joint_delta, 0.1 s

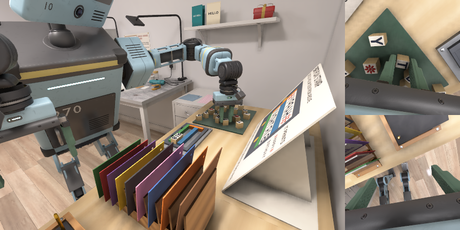R joints 134 43 -85 123 105 -96 82, 406 -158 161, -1 0 -100, 0 -100 0, 110. L joints -17 102 38 108 95 -77 -16, 438 468 36, -1 -1 -100, -66 -75 1, 27. Torso joints 341. Base. Camera 785 -124 366, -70 59 -41, 67 74 -7

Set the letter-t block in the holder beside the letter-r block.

L500500500500500499500489 B500500500
